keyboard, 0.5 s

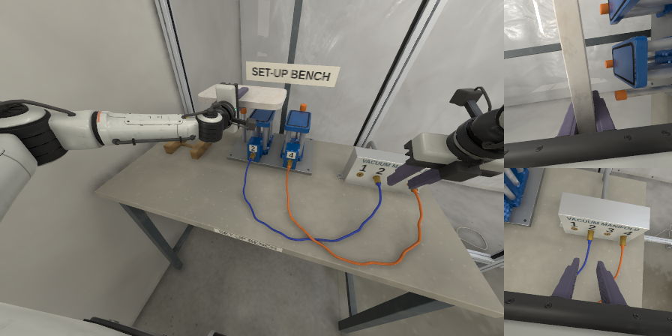R 384 310 297, 14 91 39, 96 -2 -29, 36. L -27 197 610, 28 3 96, 0 100 -3, 20. Camera 1268, 0 66 75, 100 0 0

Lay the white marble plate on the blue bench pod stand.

L> d106 f32 s1 i1 e1 x20
